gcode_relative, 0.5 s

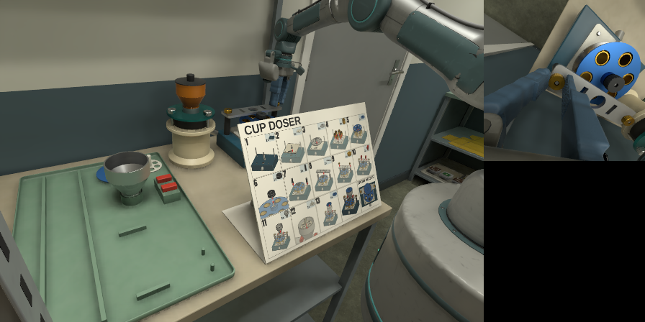R 763 -111 158, -4 10 -99, -30 95 10, 26. Base. Camera -3 557 483, 70 -50 -50, -54 -84 8

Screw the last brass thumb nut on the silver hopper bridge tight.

G91 G1 X12.8 Y-3.6 Z-0.2 A-0.2 B0.0 C-61.7 S0.0
